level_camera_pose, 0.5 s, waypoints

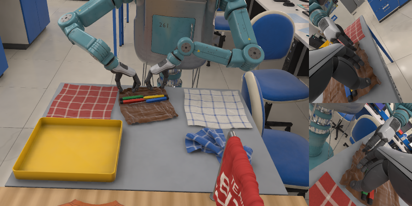R -88 655 1066, 2 100 2, 99 -2 16, 37, tips 15 21 124, 21 73 125, 4 73 125. L 41 655 1100, -3 100 1, 97 2 25, 38, tips 15 -20 124, 21 -73 126, 4 -73 125. Base. Camera 685, 3 56 83, 100 -5 0
R478664516502600502599498516037t500500500i500500500m500500500 L510664525497600501597502525038t500500500i500500500m500500500 B500500500

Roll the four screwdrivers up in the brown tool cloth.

R478668517502600501599498517037i500501500 L510668525498600499597502525038
